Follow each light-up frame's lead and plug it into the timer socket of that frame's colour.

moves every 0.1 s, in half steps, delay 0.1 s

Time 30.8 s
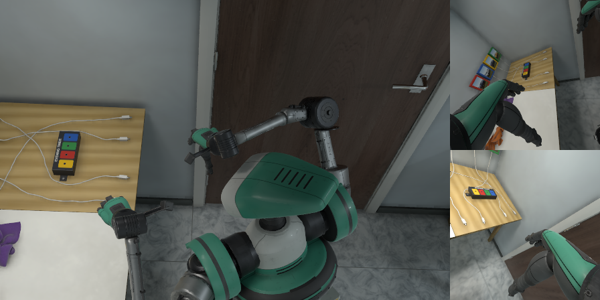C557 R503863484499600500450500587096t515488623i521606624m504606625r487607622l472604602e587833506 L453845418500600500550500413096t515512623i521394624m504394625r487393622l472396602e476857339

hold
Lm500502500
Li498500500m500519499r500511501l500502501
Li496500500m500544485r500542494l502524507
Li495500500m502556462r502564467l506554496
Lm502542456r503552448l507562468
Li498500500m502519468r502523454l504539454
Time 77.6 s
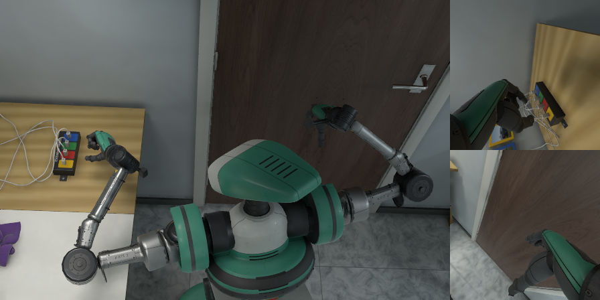C557 R596877522500600500476500597096t515488623i521606624m504606625r487607622l472604602e668877473 L412897505421562504496501400016t515475625i516431625m506457574r490460566l479461560e422878400

done
